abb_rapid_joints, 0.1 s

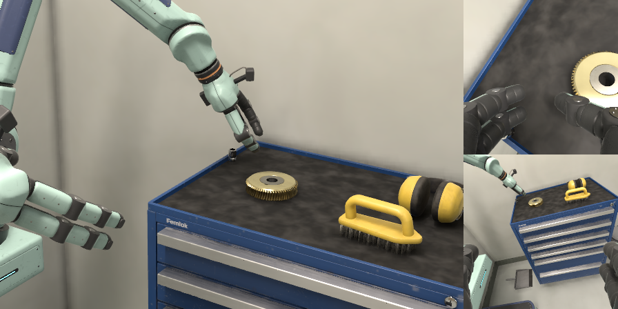R joints 2 16 0 97 17 92 -28, 536 -89 1238, -4 89 -45, 96 -10 -28, 152, tips 0 -92 177, 15 90 178, -15 90 178. L joints 93 -1 43 115 -33 21 83, 402 703 1049, 36 40 -84, 52 -83 -17, 35, tips 0 29 176, 15 -28 178, -15 -29 178. Torso joints 502. Camera 1158 -756 1636, -45 82 -36, 87 49 3
T_ROB_R: MoveAbsJ [2.5,15.6,0.3,97.0,16.9,92.2,-27.6], vmax, fine, tool0;
T_ROB_R: g_MoveTo 152.3;
T_ROB_R: Set_thumb [0.0,-91.8,176.7];
T_ROB_R: Set_index [15.2,90.1,178.2];
T_ROB_R: Set_middle [-15.2,90.1,178.2];
T_ROB_L: MoveAbsJ [92.7,-0.6,42.7,115.5,-33.2,21.0,82.9], vmax, fine, tool0;
T_ROB_L: g_MoveTo 35.3;
T_ROB_L: Set_thumb [0.0,29.2,176.2];
T_ROB_L: Set_index [15.2,-28.3,177.8];
T_ROB_L: Set_middle [-15.2,-29.0,177.7];
Set_torso [502.3];

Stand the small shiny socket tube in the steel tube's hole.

T_ROB_R: MoveAbsJ [2.4,15.6,0.3,97.0,16.9,92.1,-27.6], vmax, fine, tool0;
T_ROB_L: MoveAbsJ [94.0,-0.9,37.6,114.5,-16.2,20.5,61.6], vmax, fine, tool0;
T_ROB_L: g_MoveTo 30.4;
T_ROB_L: Set_thumb [0.0,25.7,175.7];
T_ROB_L: Set_index [15.2,-25.0,177.3];
T_ROB_L: Set_middle [-15.2,-26.1,177.1];
